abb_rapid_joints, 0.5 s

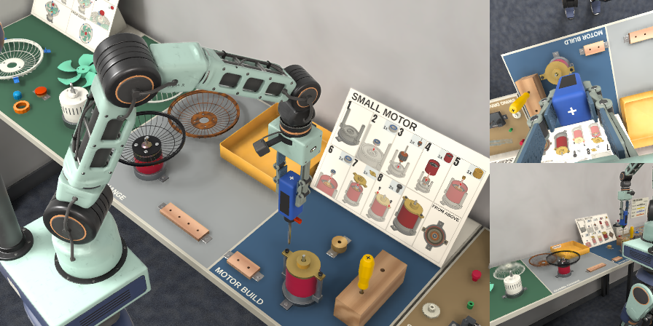R joints 53 18 36 106 -12 60 -19, 433 -176 320, -1 1 -100, -11 99 1, 41. Torso joints 440. Base. Camera -315 -905 1418, 46 55 -70, 76 -65 -1
MoveAbsJ [53.5,17.8,35.6,106.5,-11.8,60.2,-19.5], vmax, fine, tool0;
g_MoveTo 41.0;
Set_torso [440.2];
Set_base [0.0,0.0,0.0];

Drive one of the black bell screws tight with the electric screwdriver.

MoveAbsJ [52.9,18.4,35.1,108.3,-12.4,57.7,-18.8], vmax, fine, tool0;
g_MoveTo 31.6;
Set_base [0.0,0.2,0.0];
